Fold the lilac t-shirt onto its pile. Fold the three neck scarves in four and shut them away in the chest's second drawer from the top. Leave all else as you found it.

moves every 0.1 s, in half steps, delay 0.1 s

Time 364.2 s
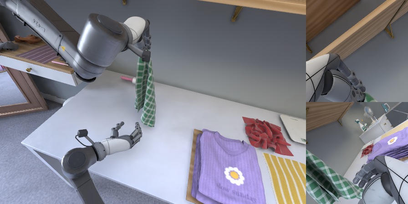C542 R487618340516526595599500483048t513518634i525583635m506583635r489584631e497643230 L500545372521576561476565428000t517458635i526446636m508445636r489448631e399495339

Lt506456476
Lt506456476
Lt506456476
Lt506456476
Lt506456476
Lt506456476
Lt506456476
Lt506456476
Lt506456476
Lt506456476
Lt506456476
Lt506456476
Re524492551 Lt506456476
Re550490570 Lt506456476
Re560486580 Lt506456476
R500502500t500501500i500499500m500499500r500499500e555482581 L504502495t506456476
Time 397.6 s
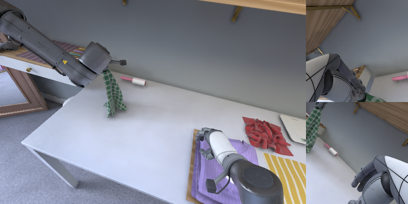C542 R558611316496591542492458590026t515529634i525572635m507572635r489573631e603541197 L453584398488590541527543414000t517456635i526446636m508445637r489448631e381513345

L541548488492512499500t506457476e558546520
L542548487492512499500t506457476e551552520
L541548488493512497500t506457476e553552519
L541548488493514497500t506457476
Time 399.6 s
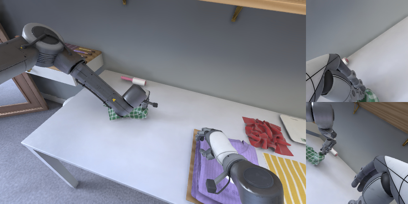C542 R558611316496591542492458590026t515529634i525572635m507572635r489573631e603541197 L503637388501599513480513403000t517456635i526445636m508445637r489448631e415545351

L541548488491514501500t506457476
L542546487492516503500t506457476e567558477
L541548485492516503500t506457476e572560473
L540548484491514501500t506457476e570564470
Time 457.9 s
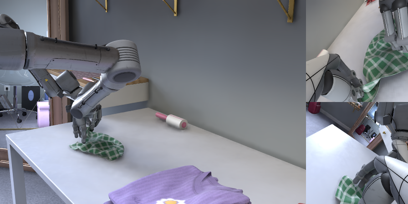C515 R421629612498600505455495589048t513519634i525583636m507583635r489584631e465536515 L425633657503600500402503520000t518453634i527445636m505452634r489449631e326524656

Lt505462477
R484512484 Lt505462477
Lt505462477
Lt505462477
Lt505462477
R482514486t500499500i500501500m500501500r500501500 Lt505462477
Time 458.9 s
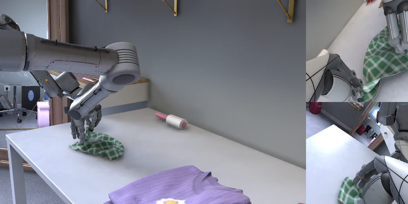C515 R419631613497600504454495589049t513518634i525584636m507584635r489585631e465538516 L425633657503600500402503519000t518453634i527445636m505452634r489449631e326525656

R462526488496494501500 Lt505462477
R466524489 Lt505462477
R468526488496496499500 Lt505462477
R475530486 Lt505462477
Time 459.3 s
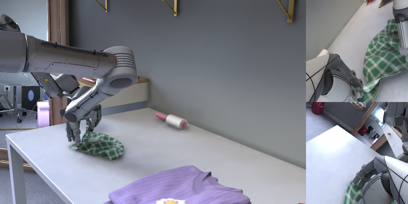C515 R414634613498600504452496588049t513518634i525584636m507584635r489585631e463541518 L425633657503600500402503519000t518452634i527445636m505452634r489449631e326525656

R484534484497498501500 Lt505462477
R486532485 Lt505462477
R488526486 Lt505462477
R488518486 Lt505462477
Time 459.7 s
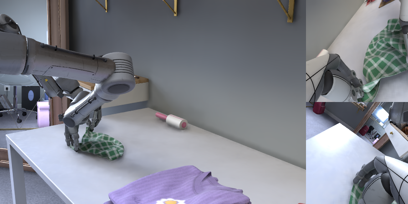C515 R413638613498600504452496588050t513517634i525584636m507584635r489585631e461545518 L425633656503600500402503519000t518452634i527445636m505452634r489449631e326525656

R488518486 Lt505462477
Lt505462477
Lt505462477
Lt505462477
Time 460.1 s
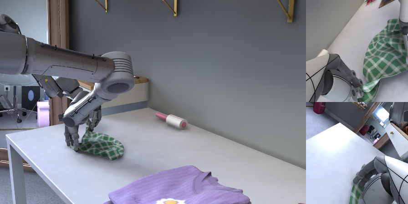C515 R413638613498600503452497588050t513517634i525584636m507584635r489585631e461545519 L425633656503600500402503520000t518452634i527445636m505452634r489449631e326525656

Rt500501500i500499500m500499500 Lt505462477
R488518484t501504500i500495500m500496500r500497500 Lt505462477
R489518482t501505500i500494500m500495500r500495500 Lt505462477
Ri500494500m500495500 Lt505462477
R489518482t501505500i500493500m500495500r500495500 Lt505462477
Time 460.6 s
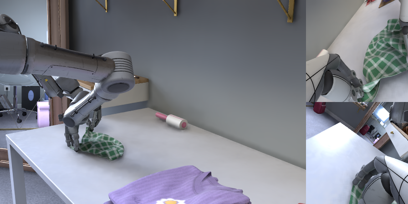C515 R413638613498600503452497587043t513519634i525579636m507580635r489581631e461545519 L425633656503600500402503520000t518452634i527445636m505452634r489449631e326525656

R489518482i500493500m500495500r500496500 Lt505462477
R489518482t501505500i500493500m500495500r500496500 Lt505462477
Ri500493500m500495500r500496500 Lt505462477
R489518482t501505500i500493499m500495500r500496500 Lt505462477
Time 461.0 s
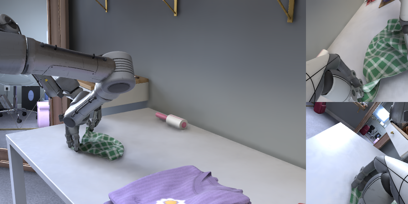C515 R414638612498600503451497587033t514522634i525570636m507573635r489576631e461544518 L425633656503600500402503520000t518452634i527445636m505452634r489449631e326525656

Rt501505500i500493499m500495500r500496500 Lt505462477
R489518482t501505500i500494500m500495500r500496500 Lt505462477
R489518482t501506500i500496500m500495500r500496500 Lt505462477
R489516482t501506500i500495500m500494500r500496500 Lt505462477
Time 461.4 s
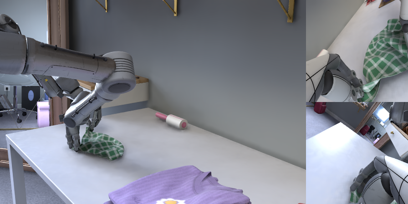C515 R414638612498600503451497587023t514525634i525562636m506567636r489571631e462544518 L425633656503600500402503520000t518452634i527445636m505452634r489449631e326525656

Rt501506500i500494500m500494500r500496500 Lt505462477
R488518484t501507500m500494500r500496500 Lt505462477
R489518482t501508500i500494499m500494500r500496500 Lt505462477
Rt501508500i500495499m500494500r500496500 Lt505462477
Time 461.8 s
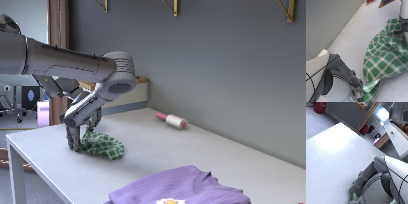C515 R414638611498600503451497587013t515528635i525556636m507559636r489566631e462545517 L425633656503600500402503520000t518452634i527445636m505452634r489449631e326525656

R487518483t501509499m500494499r500496500 Lt505462477
R487518481t502510499m500494499r500496500 Lt505462477
Rt502510499r500496500 Lt505462477
Rt501509500r500495500 Lt505462477
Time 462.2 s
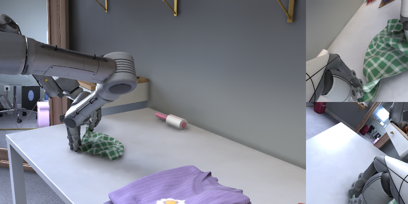C515 R415638610498600503452497587001t516534635i525551635m507552635r489560631e463545516 L425633656503600500402503520000t518452634i527445636m505452634r489449631e326525656

Rt502509499r500495500 Lt505462477
Rt502511499r500495500 Lt505462477
Rt502512499r500495500 Lt505462477
Rr500496500 Lt505462477
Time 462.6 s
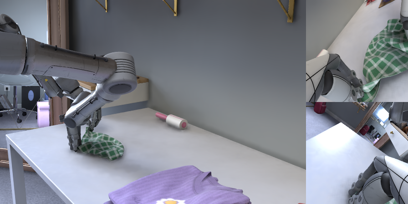C515 R415638610498600503452497587000t516536636i525551635m507552635r489555631e463545516 L425633656503600500402503520000t518452634i527445636m505452634r489449631e326525656

Rt502514498 Lt505462477
R487520487t502516496i499496499m500497499 Lt505462477
Rt504531488i496488495m499492496 Lt505462477
Rt506545477i494481490m498487493 Lt505462477
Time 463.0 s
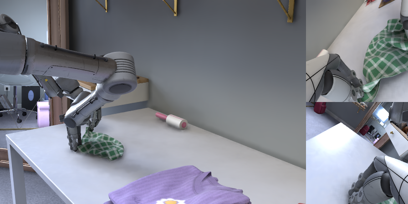C515 R415638610498600503452496587000t516539637i524549634m507553636r489552631e463545516 L425633656503600500402503520000t518452634i527445636m505452634r489449631e326525656

R488516486t507548473i495480489m498486492e476480541 Lt505462477
R488512486t507548474 Lt505462477
R488504486t507547474 Lt505462477
R488498486t507547474i494481489 Lt505462477
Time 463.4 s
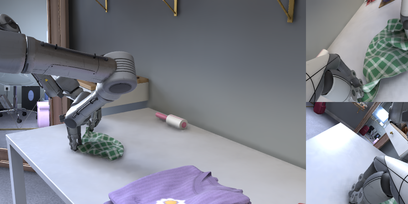C515 R415638610498600503452496587000t517541636i524548633m508553636r489552631e463544516 L425633657503600500402503520000t518452634i527445636m505452634r489449631e326524656

R488494486t507547474 Lt505462477
R488492486t507547474 Lt505462477
R487492487t507546474i494481489 Lt505462477
R487494487t507546474 Lt505462477
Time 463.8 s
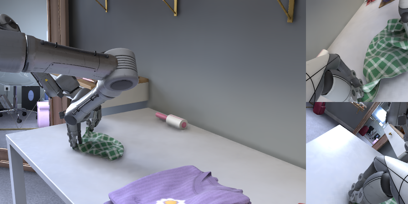C515 R415634610498600504452496588000t517542636i524549634m508554637r489551631e464542516 L425633657503600500402503520000t518452634i527445636m505452634r489449631e326524656

R488498486t506545475 Lt505462477
R488500486t506545475 Lt505462477
Rt506545475 Lt505462477
Rt506545475 Lt505462477
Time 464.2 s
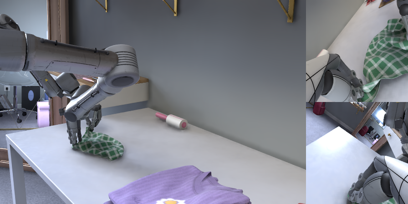C515 R415632610498600504452496588000t517543635i524549634m508554637r489551631e464539516 L425633657503600500402503520000t518452634i527445636m505452634r489449631e326524656

Rt506545475 Lt505462477
Rt506543475i493478488m498490494 Lt505462477
Rt506543475 Lt505462477
Rt506542476 Lt505462477
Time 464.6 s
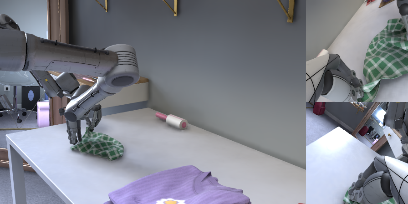C515 R415632610498600504452496588000t518545635i525551635m507549634r489551631e464539516 L425633657503600500402503520000t518452634i527445636m505452634r489449631e326524656

R492508487498500499500t503528486i496488494m500500498r499507501 Lt505462477
R497504484496504499500t498500497i500509500m501518502r499519502 Lt505462477
R500500481496506501500t496474500i500530502m501535504r500528501 Lt505462477
R504496482496508501500t495470501i500531502m501533503r501526499 Lt505462477
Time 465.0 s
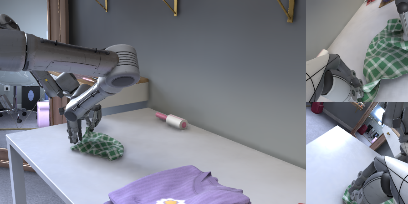C515 R416630609498600503455496589007t517541633i526563636m507567636r488570633e465539514 L425633657503600500402503520000t518452634i527445636m505452634r489449631e326524656

R508494482496510499500t496475501i499521500m499517499 Lt505462477
R508494482496510499500t498489499i499508498m499506497r500507499 Lt505462477
R506496481496510501500 Lt505462477
R510494482496510501500m500501500 Lt505462477
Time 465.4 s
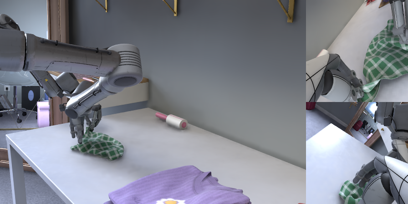C515 R419628608499600503462497592051t513517634i525584636m506585635r489586632e467538512 L425633657503600500402503520000t518452634i527445636m505452634r489449631e326524656

R510494482496510499500 Lt505462477
R509492484496510499500 Lt505462477
R509494484494510498500 Lt505462477
R509494484494510498500 Lt505462477
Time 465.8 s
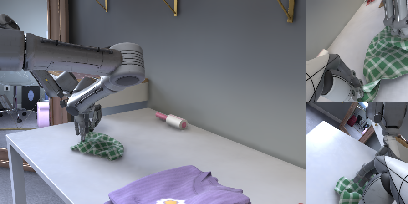C515 R424624606499600501470498596053t513516634i525585635m506586635r489586632e469537508 L425633657503600500402503520000t518452634i527445636m505452634r489449631e326524656

R507496485496508499500 Lt505462477
R504498489498504499500 Lt505462477
R499502489498502499500 Lt505462477
Lt505462477
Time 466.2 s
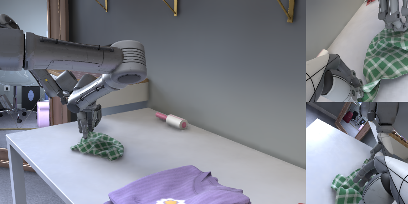C515 R426622605500600501476499597053t513516634i525585635m506586635r489586632e470535507 L425633657503600500402503520000t518452634i527445636m505452634r489449631e326524656

Lt505462477
Lt505462477
Lt505462477
R492508491 Lt505462477
Lt505462477
Lt505462477
Lt505462477
Lt505462477
Lt505462477
Lt505462477
Lt505462477
Lt505462477
Lt505462477
Lt505462477
Lt505462477
Lt505462477
Lt505462477
Lt505462477
Lt505462477
Lt505462477
Lt505462477
Lt505462477
Lt505462477
Lt505462477
Lt505462477
Lt505462477
Lt505462477
Lt505462477
Lt505462477
Lt505462477
Lt505462477
Lt505462477
Lt505462477
Lt505462477
R492510493496496501500t500501500r500498500 Lt505462477
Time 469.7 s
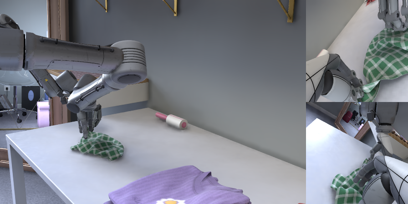C515 R426622605500600501476500597053t513516634i525585635m506586635r489586632e470535506 L425633657503600500402503520000t518452634i527445636m505452634r489449631e326524656

R490512492494490498500t500507500i499497500m500498500 Lt505462477
R487514494492484498500t500501500i500499500m500499500r500499500 Lt505462477
R485516495490476497500t500504500i500498500m500498500r500499500 Lt505462477
R480516498491470495500t500499500 Lt505462477
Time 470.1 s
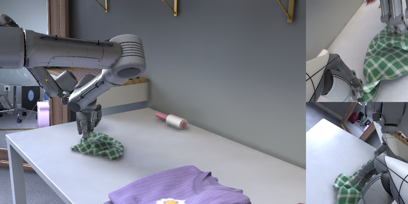C515 R426623606502600497468503595048t513519634i525584635m506584635r489584632e469532510 L425633657503600500402503520000t518452634i527445636m505452634r489449631e326524656

R478518495492466493500e434414600 Lt505462477
R481524488489464488500e409402618 Lt505462477
R474520489488470486500e368386642 Lt505462477
R474514502492474485500 Lt505462477
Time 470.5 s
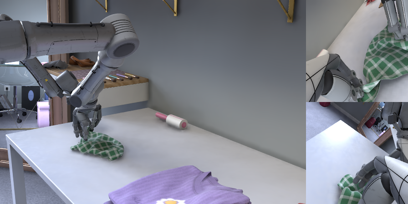C515 R423626608505600492449510585048t513519634i525583635m506583635r489584632e462519522 L425633657503600500402503520000t518452634i527445636m505452634r489449631e326525656

R504520495490478484500e328422640 Lt505462477
R509518497494480487500e348466617 Lt505462477
R486508504494474492500e389510584 Lt505462477
R484516497492474493500e442552550 Lt505462477
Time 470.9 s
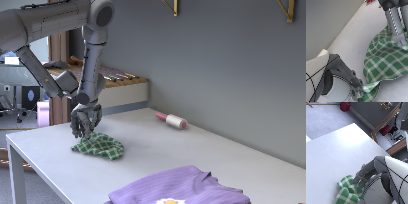C515 R422626611511599491431514571048t513519634i525583635m506583635r489584632e441501540 L425633657503600500402503520000t518453634i527445636m505452634r489449631e326524656

R495522488490474492500e470572534 Lt505462477
R495522488489474494500e479578527 Lt505462477
R488522486489474496500e481584525 Lt505462477
R484524484490476497500e489590522 Lt505462477
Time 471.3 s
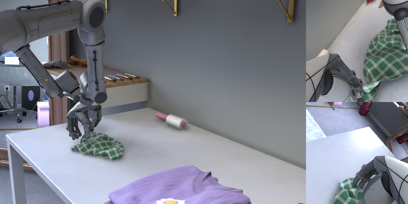C515 R421628612520597489419522554048t513519634i525583635m506583635r489584632e434503545 L425633656503600500402503520000t518453634i527445636m505452634r489449631e326524656

R483528482490482499500e492594518 Lt505462477
R481534479492490499500e496594513 Lt505462477
R480540479495496503500e501600509 Lt505462477
R483538482497498503500e507600504 Lt505462477
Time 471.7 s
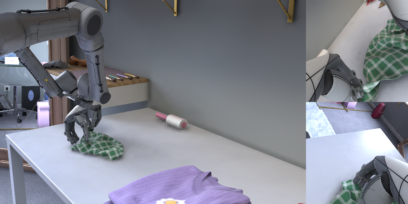C515 R420633613524596488414526543048t513519634i525583635m506583635r489584632e431509548 L425633657503600500402503520000t518453634i527445636m505452634r489449631e326524656

R484532478e508592501 Lt505462477
R485526476e503584503 Lt505462477
Re501574504 Lt505462477
Lt505462477
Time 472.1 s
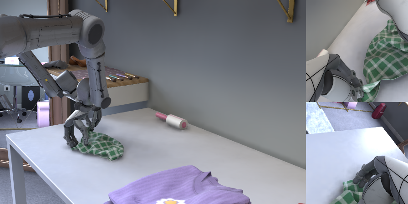C515 R419637614523597489413526542047t513519634i525582635m506582635r489584632e432515548 L425633656503600500402503520000t518453634i527445636m505452634r489449631e326524656

Lt505462477
Ri500502500 Lt505462477
Ri500502501m500502500 Lt505462477
R486514472i500503501e515580494 Lt505462477
R483512474e528592484 Lt505462477
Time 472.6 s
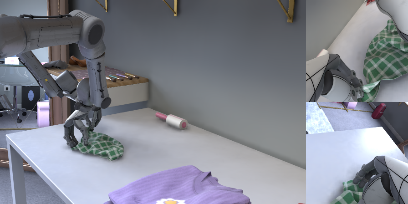C515 R419637614523597489413526542047t513519634i525582635m506583635r489584632e433516548 L425633656503600500402503520000t518453634i527445636m505452634r489449631e326524656

R486512472493498502500e527600481 Lt505462477
R485512474m500499500e521600481 Lt505462477
R481512473i500503500e519604479 Lt505462477
R479512474496498501500e514602482 Lt505462477
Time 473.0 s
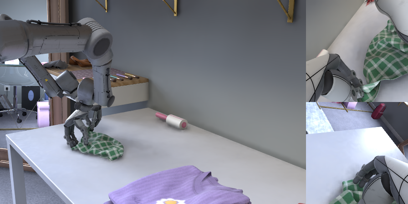C515 R419637615523597489413525543048t513519634i525583636m506583635r489584632e439522544 L425633656503600500402503520000t518453634i527445636m505452634r489449631e326524656

R481510475e510606482 Lt505462477
R476508476e503606484 Lt505462477
R478508478496496501500e497608482 Lt505462477
R475506479e492608485 Lt505462477
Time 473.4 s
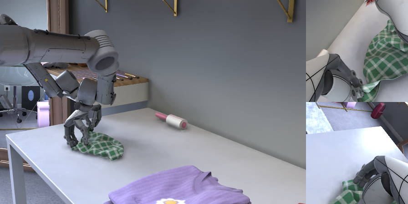C515 R419637614523597489414526543048t513519634i524583635m506583635r489584632e445531539 L425633657503600500402503520000t518453634i527445636m505452634r489449631e326524656

R475504479496494501500e483606486 Lt505462477
R476504482497494501500i501502500e478602489 Lt505462477
R472504483e471584499 Lt505462477
R466502487i501502501 Lt505462477
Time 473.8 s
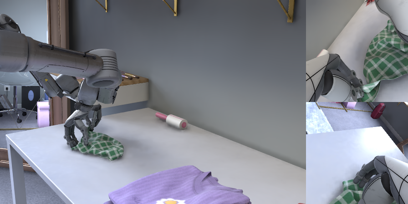C515 R419637614522597489413525543048t513519634i524583635m506583635r489584632e448544533 L425633657503600500402503520000t518453634i527445636m505452634r489449631e326524656

R457502490 Lt505462477
R453502495 Lt505462477
R450500498m500501501 Lt505462477
R450500498i501508501m500502501 Lt505462477
